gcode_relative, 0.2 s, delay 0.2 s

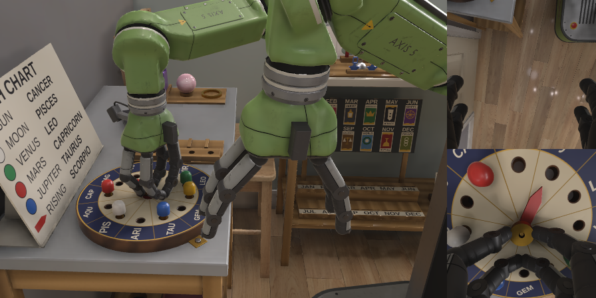R 593 45 44, 0 0 -100, -66 -75 0, 18, tips 19 -16 145, 18 18 146, -18 5 145, -18 -4 145. L 453 312 171, 5 -6 -100, -100 2 -6, 126, tips 18 74 147, 18 -74 147, -18 -74 147, -18 74 147. Camera 563 709 474, -12 -87 -47, -99 13 0

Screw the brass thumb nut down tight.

T1 G91 G1 X6.9 Y1.2 Z-0.2 A-0.1 B0.1 C-23.1 S3.4
T2 G91 G1 X-0.1 Y0.1 Z0.0
